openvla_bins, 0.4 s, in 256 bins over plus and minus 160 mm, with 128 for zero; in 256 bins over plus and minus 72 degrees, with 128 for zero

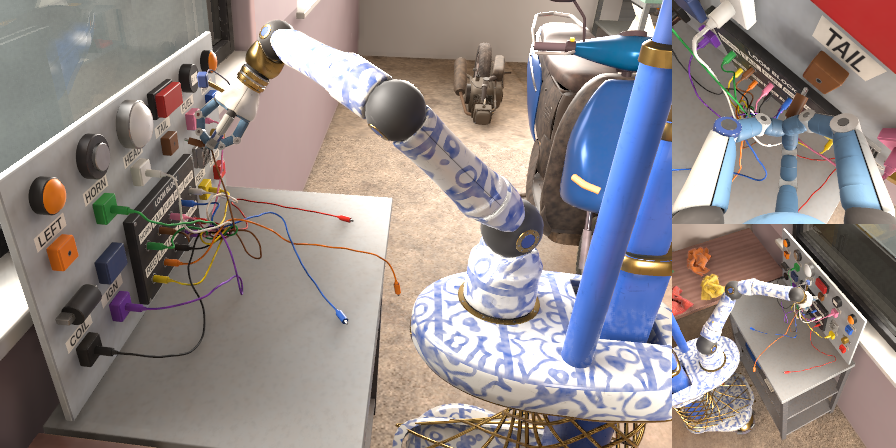R -256 -154 1177, -58 78 23, -11 -35 93, 0, tips 0 -6 133, 9 1 130, 1 8 134. Base. Camera 742, 1 -86 -51

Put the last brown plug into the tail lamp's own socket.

121 127 129 128 128 128 14 128 128 128 128 128 128 128 128 128 128 128 128
